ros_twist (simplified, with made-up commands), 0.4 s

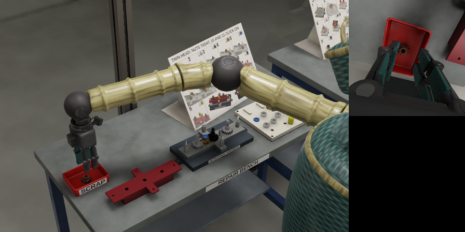R 778 348 95, 0 -1 -100, -99 11 0, 38. Base. Camera -318 967 1211, 59 -54 -60, -68 -73 0

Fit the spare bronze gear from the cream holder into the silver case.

twist: {linear: {x: -0.039, y: -0.199, z: 0.056}, angular: {x: 0.00, y: -0.01, z: 0.00}}
gripper: {position: 0.038}
cmd_vel: {linear: {x: 0.000, y: 0.000}, angular: {z: 0.000}}
